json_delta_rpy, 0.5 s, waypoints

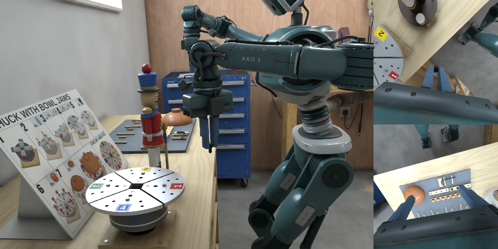R 402 -108 283, 0 0 -100, 0 100 0, 110. L 311 456 158, -1 0 -100, -84 -54 1, 11. Base. Camera 262 1182 403, 14 -96 -26, -99 -12 -6

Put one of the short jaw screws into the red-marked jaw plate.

{"right": {"position": {"x": -0.1, "y": 0.0, "z": 0.0}}, "left": {"position": {"x": 80.9, "y": 94.0, "z": 2.2}, "rotation": {"roll": 0.4, "pitch": -0.3, "yaw": 31.0}, "grip": 0.00}, "base": {"forward": 0.0, "left": -0.1, "turn_left": 0.0}}
